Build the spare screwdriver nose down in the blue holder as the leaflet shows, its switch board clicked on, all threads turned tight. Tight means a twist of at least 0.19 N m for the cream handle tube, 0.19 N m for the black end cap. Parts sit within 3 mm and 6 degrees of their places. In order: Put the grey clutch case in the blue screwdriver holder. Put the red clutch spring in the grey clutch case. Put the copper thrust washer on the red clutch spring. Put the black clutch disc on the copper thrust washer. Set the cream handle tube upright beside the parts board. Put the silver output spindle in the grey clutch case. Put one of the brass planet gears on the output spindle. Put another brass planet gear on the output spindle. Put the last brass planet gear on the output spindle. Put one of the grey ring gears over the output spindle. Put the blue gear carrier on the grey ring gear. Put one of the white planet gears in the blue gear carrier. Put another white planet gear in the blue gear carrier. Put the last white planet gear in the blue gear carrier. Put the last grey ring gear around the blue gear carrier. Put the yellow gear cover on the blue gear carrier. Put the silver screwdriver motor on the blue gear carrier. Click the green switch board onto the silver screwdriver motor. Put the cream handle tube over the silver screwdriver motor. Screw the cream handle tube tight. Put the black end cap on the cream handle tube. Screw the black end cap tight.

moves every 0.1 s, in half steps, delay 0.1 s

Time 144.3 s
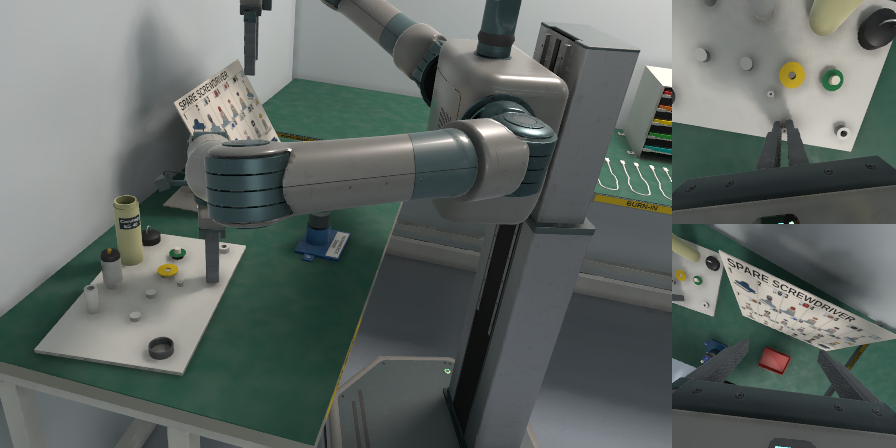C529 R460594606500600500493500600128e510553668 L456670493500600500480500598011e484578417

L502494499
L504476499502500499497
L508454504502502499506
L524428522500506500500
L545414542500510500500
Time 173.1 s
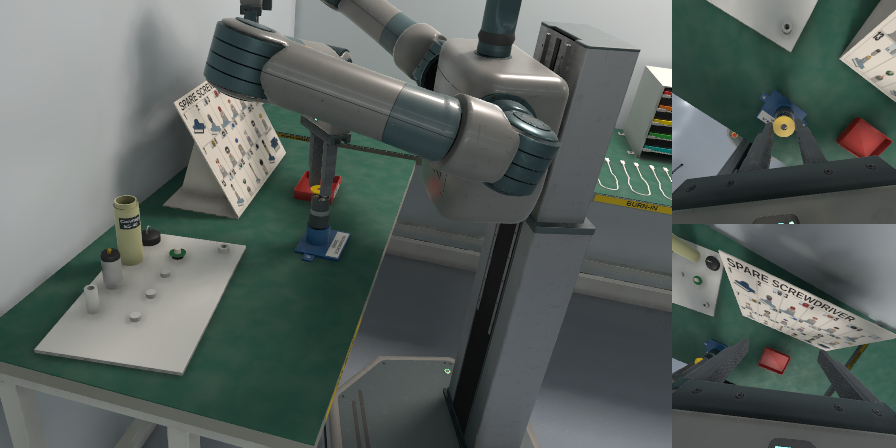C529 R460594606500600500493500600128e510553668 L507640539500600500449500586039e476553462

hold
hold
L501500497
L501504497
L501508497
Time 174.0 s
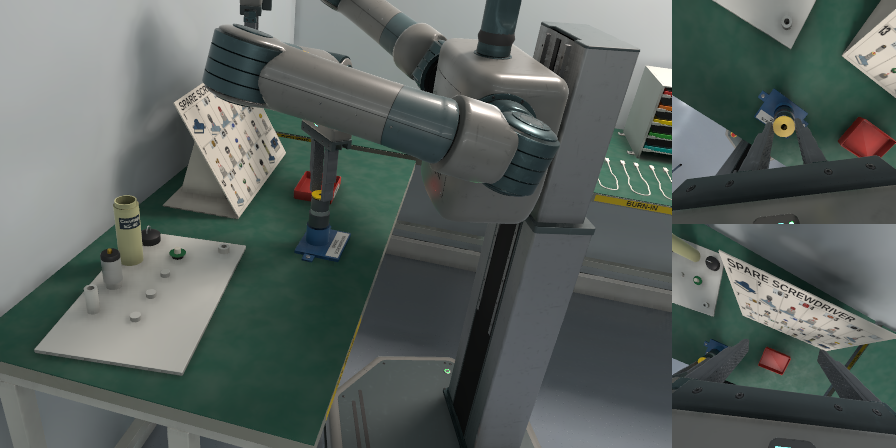C529 R460594606500600500493500600128e510553668 L507642539500600500449500586039e476554462

L502500499
hold
hold
L502500499500500500510
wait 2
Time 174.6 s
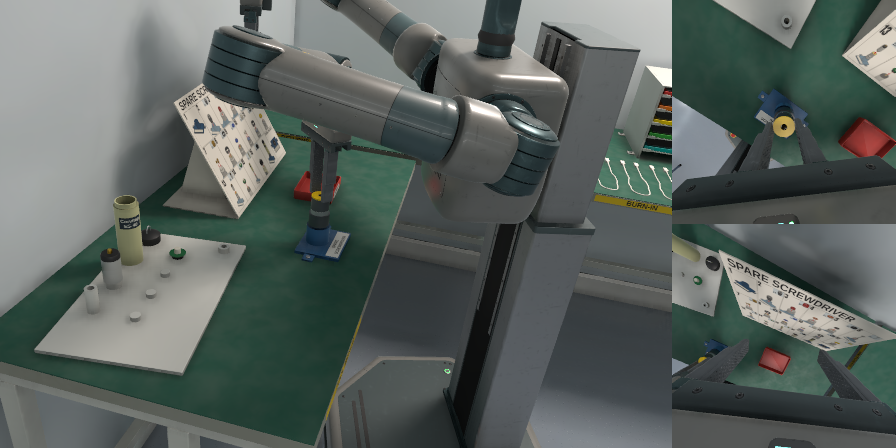C529 R460594606500600500493500600128e510553668 L507643539500600500449500586049e476555462

hold
L501488496
L496470493
L478452484
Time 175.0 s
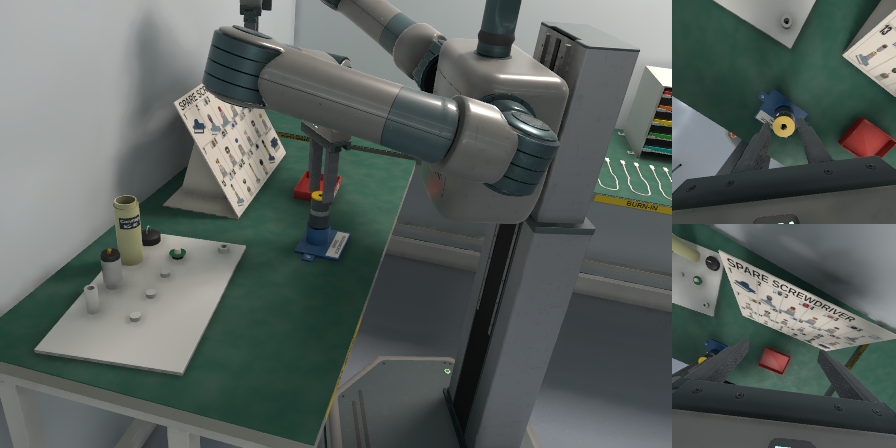C529 R460594606500600500493500600128e510553668 L506641538500600500449500586049e476554462

L450444468
L423448452
L402460439
L392474432500498500497e514502409
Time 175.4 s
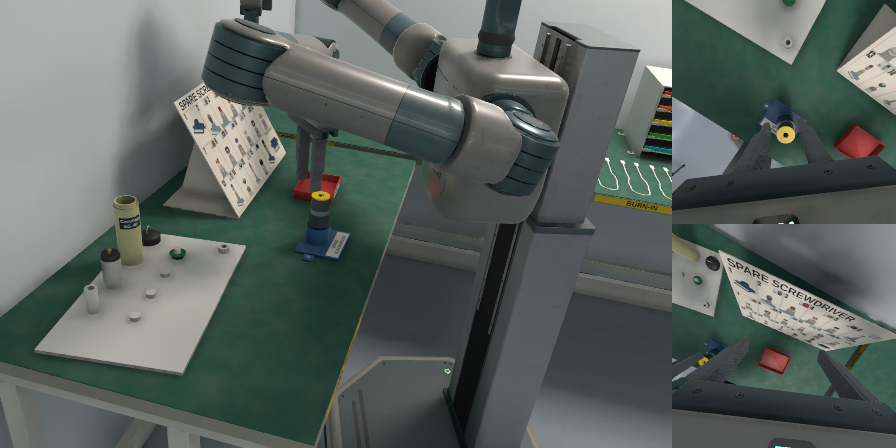C529 R460594606500600500493500600128e510553668 L495633532500600500449500586049e478551450

L389482431
L386488430
L386492430
L386498430
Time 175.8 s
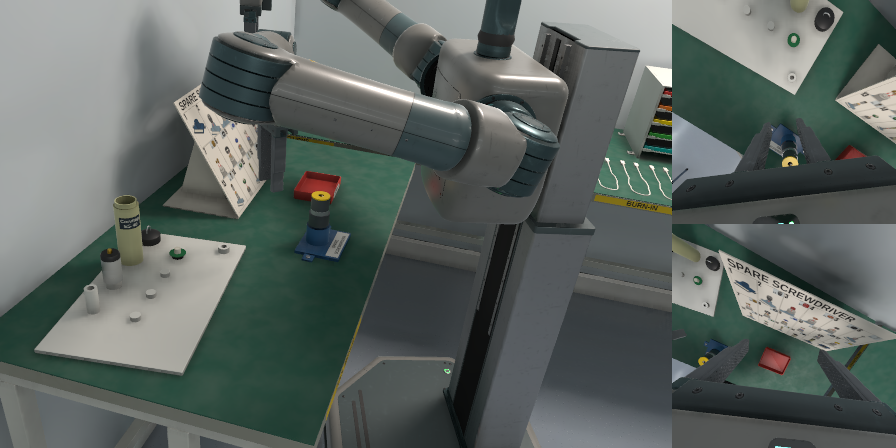C529 R460594606500600500493500600128e510553668 L476630521501600500449500586046e480553436

L386500430499498503500
L386502430e510518459
L386502430e508518466
L386504430501498502500e505518475
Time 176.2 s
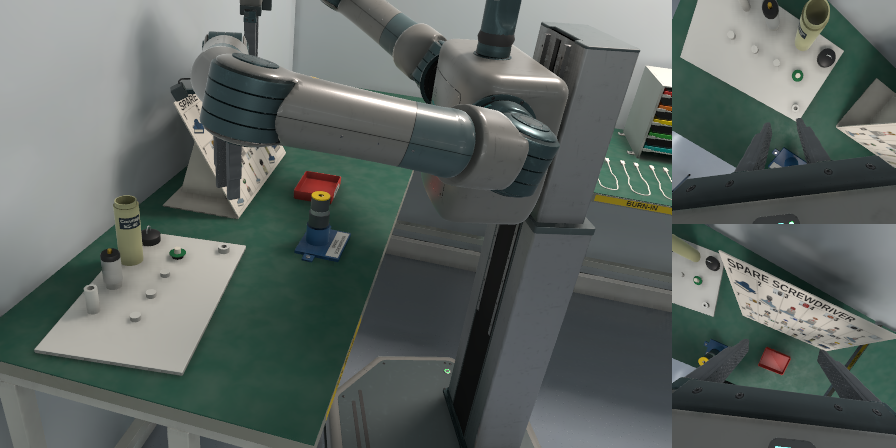C529 R460594606500600500493500600128e510553668 L456631509501600500448500585046e482556428

L386508430
L386510430
L386514430
L387518432499498503500
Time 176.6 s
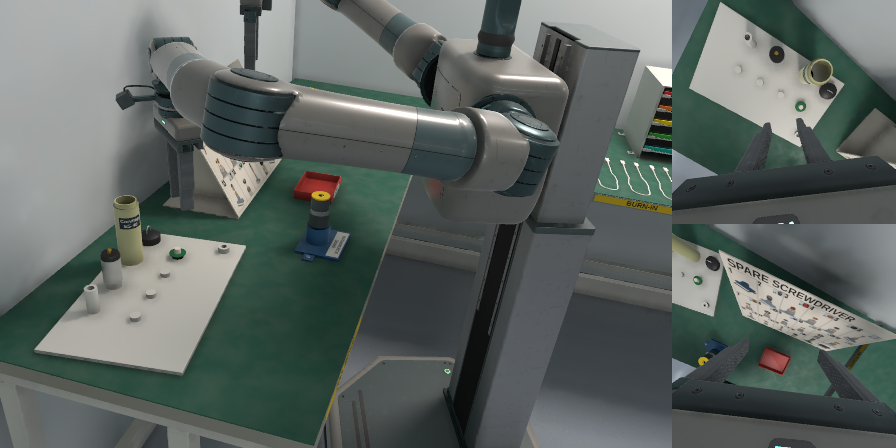C529 R460594606500600500493500600128e510553668 L436633498501600501447500585046e482560426

L387524432
L395534436
L402546439
L424554453
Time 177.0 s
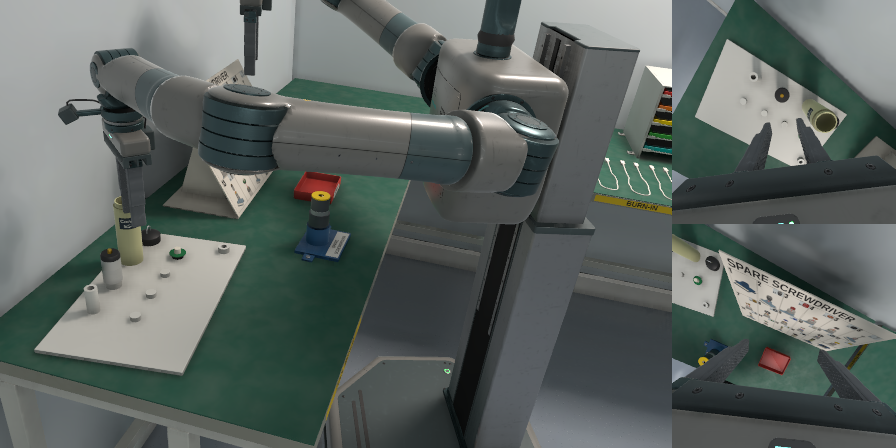C529 R460594606500600500493500600128e511553668 L418638487501600500447500585046e480566428

L450556470
L477546487
hold
L500510500
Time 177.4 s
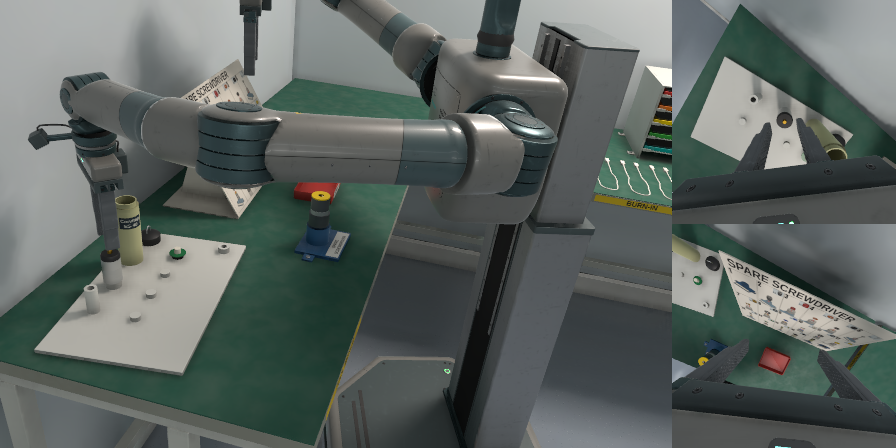C529 R460594606500600500493500600128e511553668 L411646483501600500447500585046e478572431

hold
hold
hold
L504516499
L504534499
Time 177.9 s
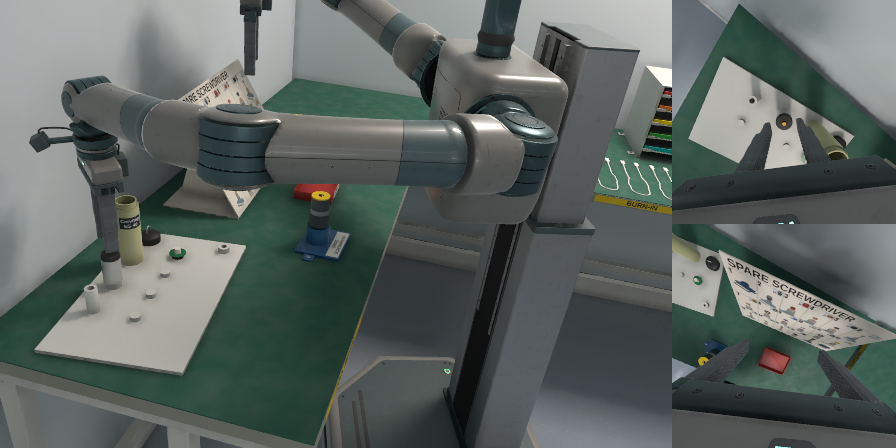C529 R460594606500600500493500600128e511553668 L411647483500600500447500585046e478572431

L504546499
L502546499
L502540499e498518507
L502534499
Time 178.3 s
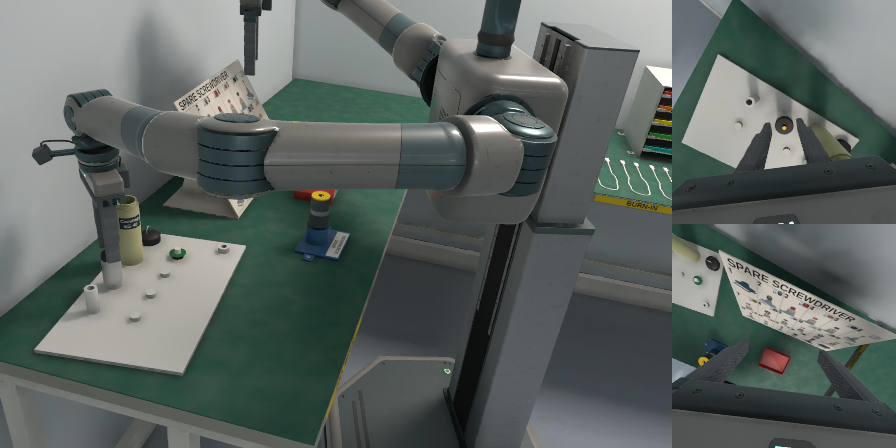C529 R460594606500600500493500600128e511553668 L411654483500600500447500585046e478576431

hold
hold
L503500497
L503500497
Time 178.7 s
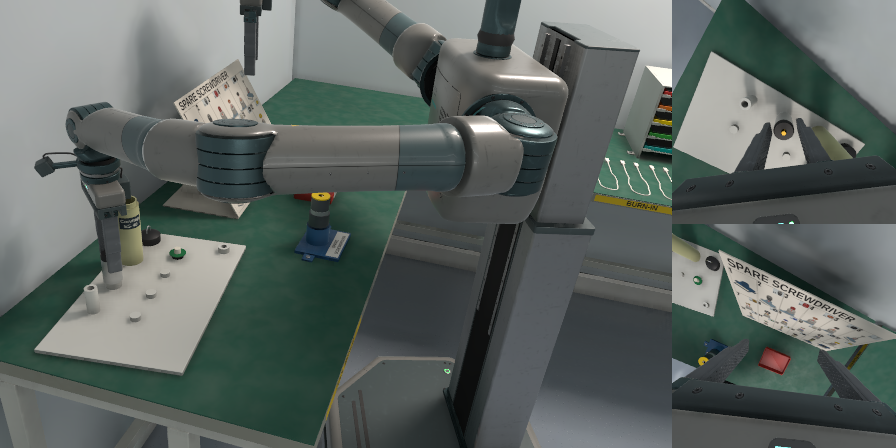C529 R460594606500600500493500600128e511553668 L411658483500600500447500585046e478577431

hold
hold
L502498499500500500483
hold
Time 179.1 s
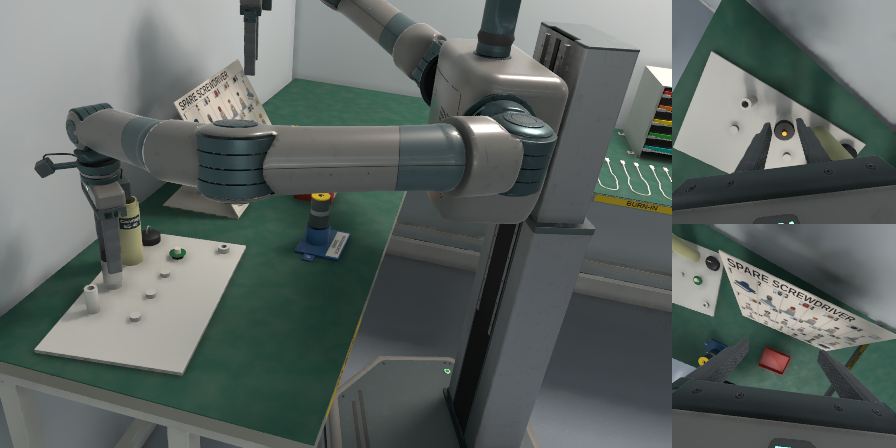C529 R460594606500600500493500600128e511553668 L411658483500600500447500585035e478577431

hold
hold
L502486499501500502493
L504468499
L514442504
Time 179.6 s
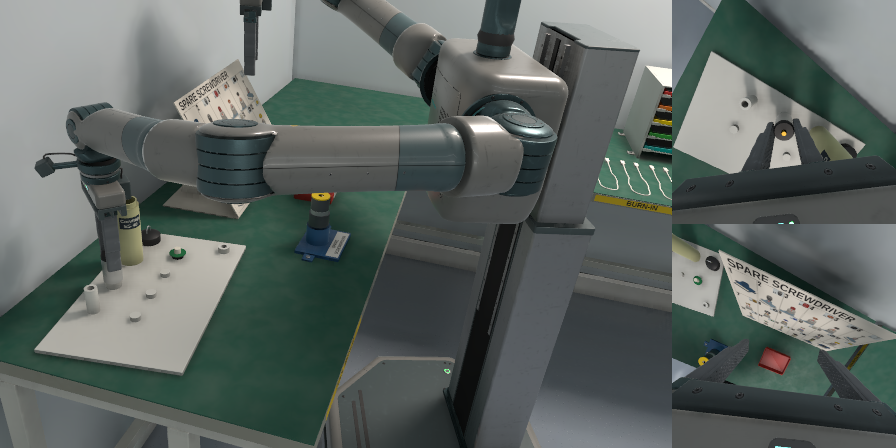C529 R460594606500600500493500600128e511553668 L411657483500600500447500585034e478576431

L533424517
L559416531
L585422546
L602432555501498497500
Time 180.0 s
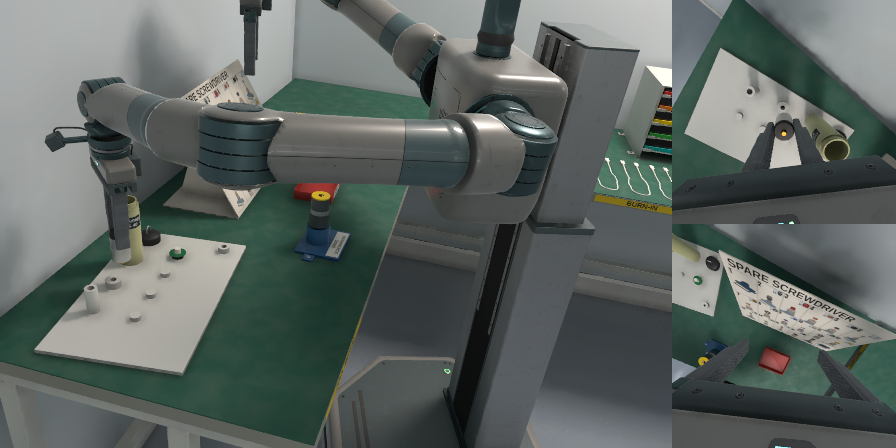C529 R460594606500600500493500600128e511553668 L419644488499600500447500585034e480568427

L613444562
L616452565
L620458566
L621462568e504460511
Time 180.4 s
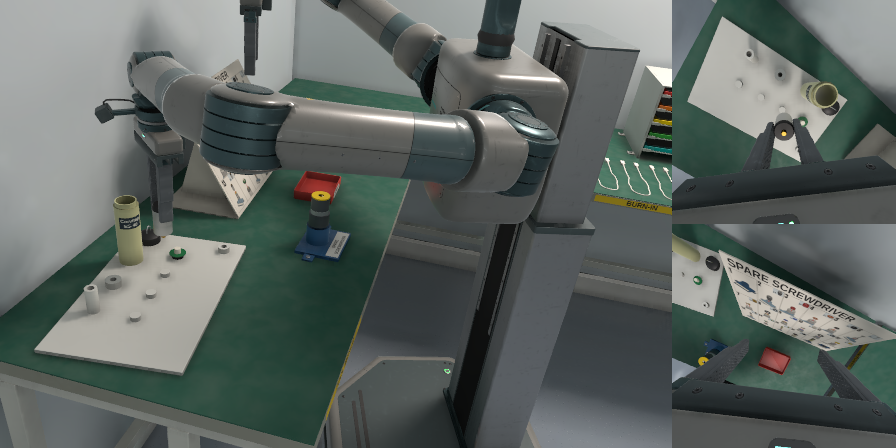C529 R460594606500600500493500600128e511553668 L438636498499600500446500584034e482562425

L622464570e501462521
L622466570
L624470569499498498500
L624470569
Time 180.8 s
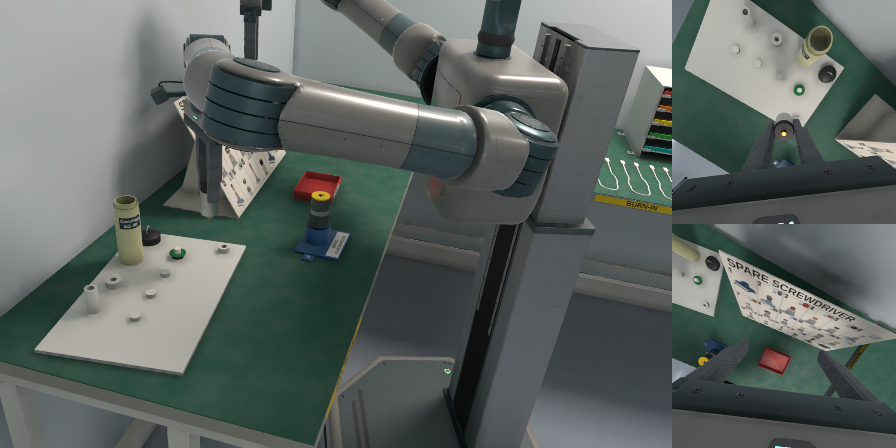C529 R460594606500600500493500600128e510553668 L458630510499600500446500584034e482555429

L624474569
L622474570e493466555
L622476571e493462561
L624478571
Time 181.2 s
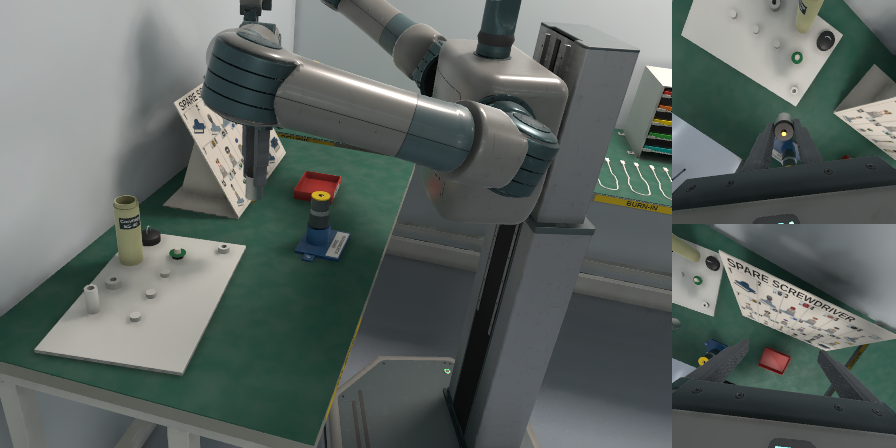C529 R460594606500600500493500600128e510553668 L478626522499600500445500584034e481549438

L624480571
L621488568502498499500
L614496564
L595508553
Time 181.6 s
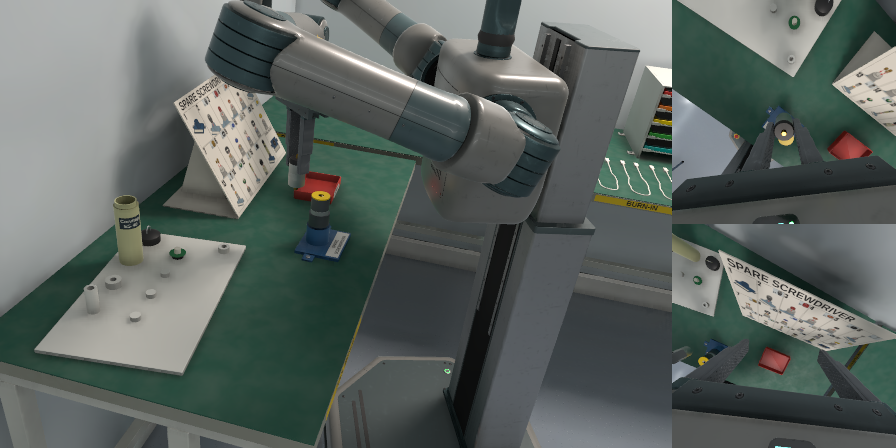C529 R460594606500600500493500600128e510553668 L498624534499600500445500583034e480543452

L567522537e495500561
L538524519e495506535
L517516507
L506506500
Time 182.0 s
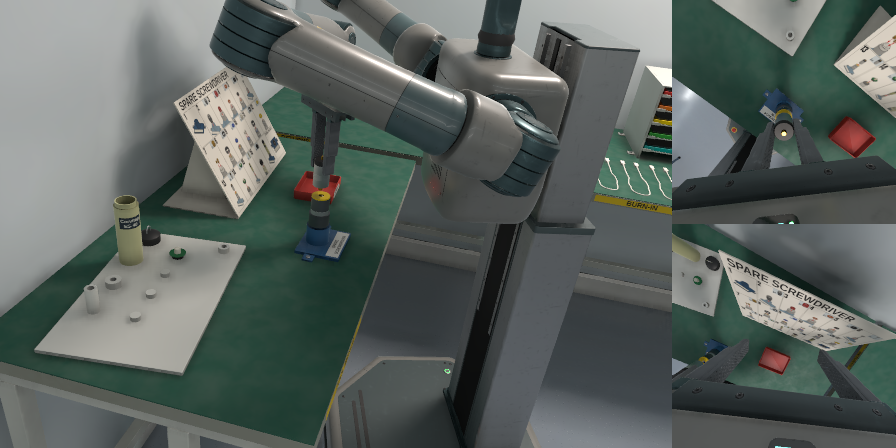C529 R460594606500600500493500600128e510553668 L507628539500600500444500583034e479543460

hold
hold
hold
L504500499
L503504497
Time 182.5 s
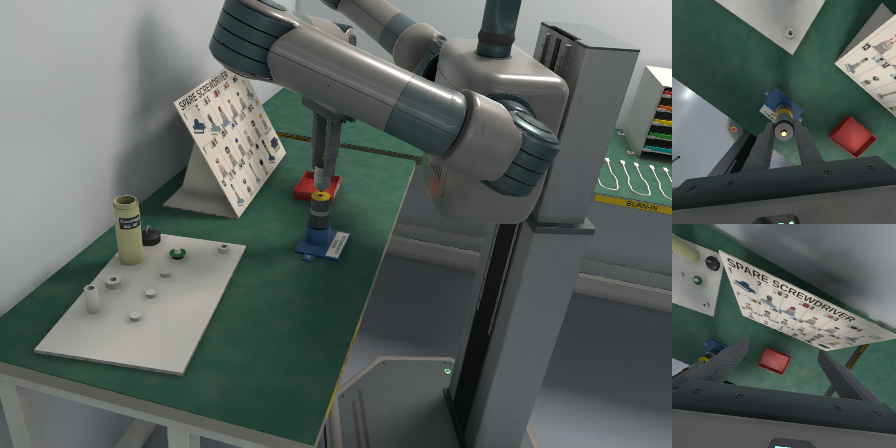C529 R460594606500600500493500600128e510553668 L507628539500600500444500583034e479543460

L503508497
L501508497
L502510499
L502510499
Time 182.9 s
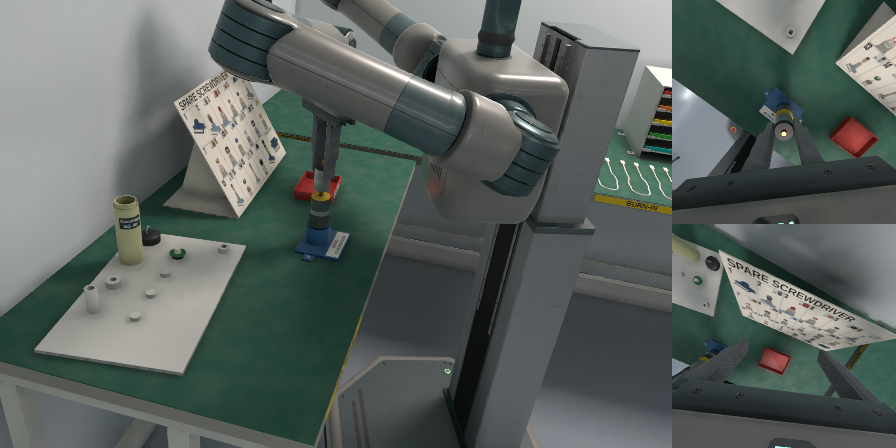C529 R460594606500600500493500600128e510553668 L507630539500600500444500583034e479544460

L502510499
L501510497
L501510497
L503510497
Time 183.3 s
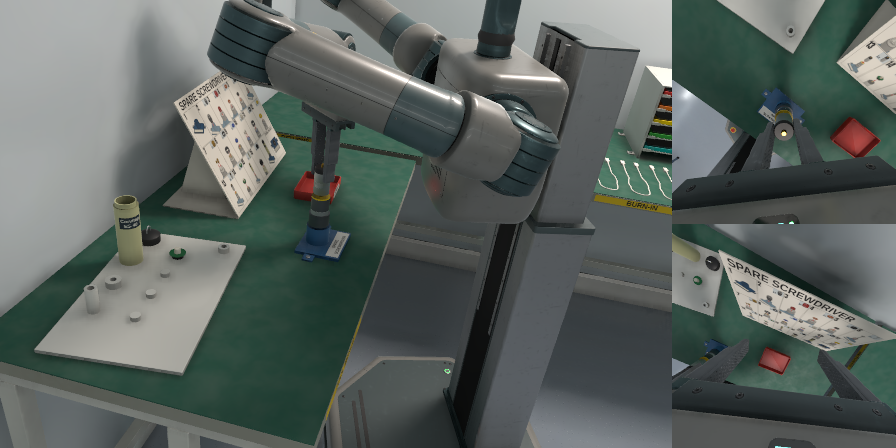C529 R460594606500600500493500600128e510553668 L507632539500600500444500583034e478546461

L504506499
hold
L502500499
hold
hold
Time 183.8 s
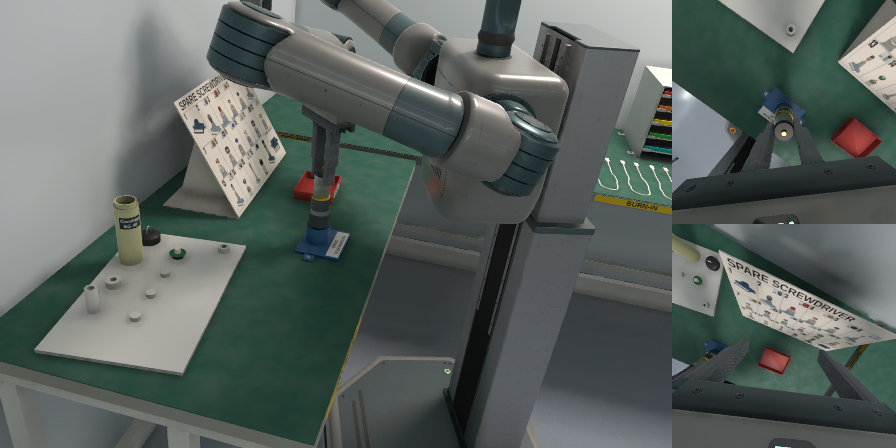C529 R460594606500600500493500600128e510553668 L507633539500600500444500583034e478546461

hold
L501498497500500500510
L501498497500500500509
hold
L504498499
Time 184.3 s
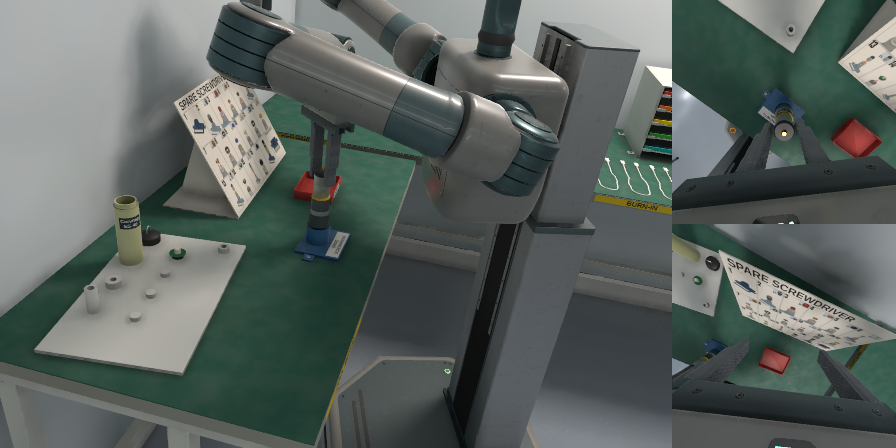C529 R460594606500600500493500600128e510553668 L507633539500600500444500583043e478546461

L504488499
L504470499
L499452498
L497440497
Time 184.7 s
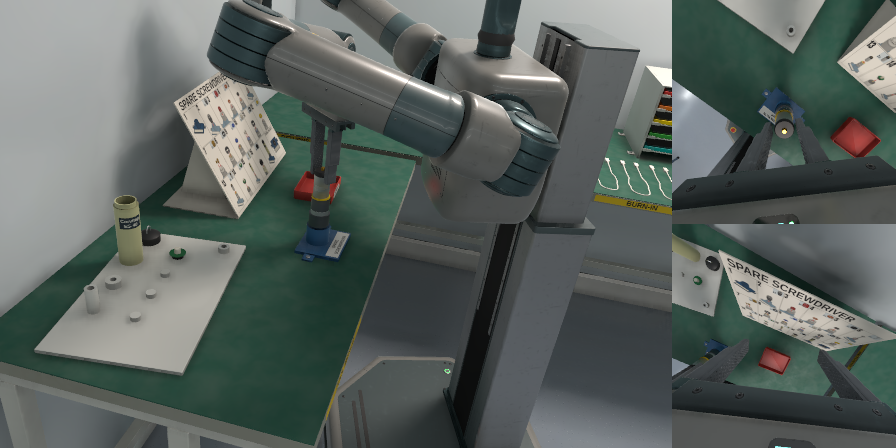C529 R460594606500600500493500600128e510553668 L507629539500600500444500583043e479544460

L479444488
L451460478e507490458
L420484467500500500493e502510442
L398504458e498526437
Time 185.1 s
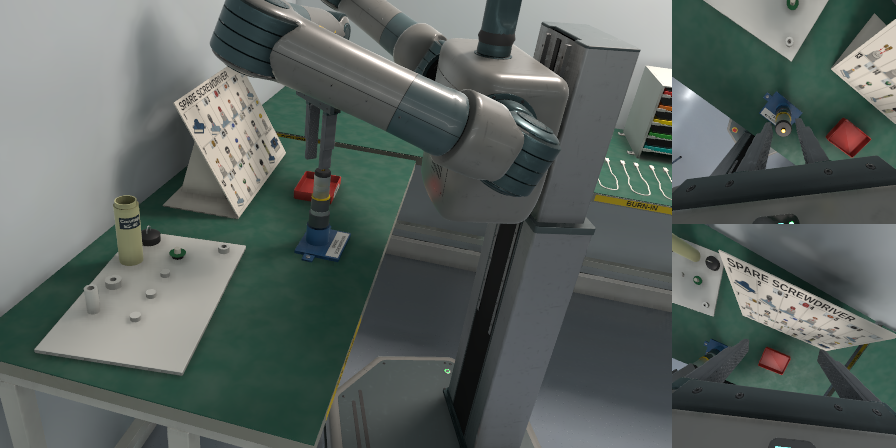C529 R460594606500600500493500600128e510553668 L500622536500600500445500583036e480542454

L386520453500500500494
L381528451
L381534451501502502494
L381536451
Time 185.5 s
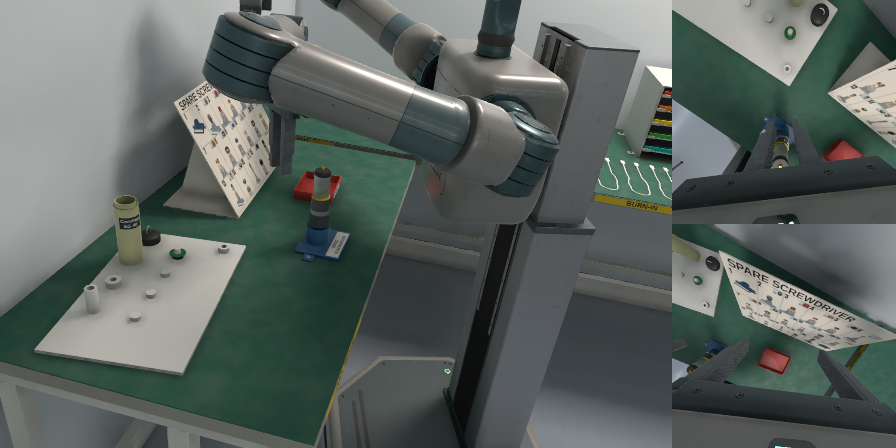C529 R460594606500600500493500600128e510553668 L480626529501600500445500583024e479549444

L381540453
L383544452e495544472
L385550451e494542483
L388556453
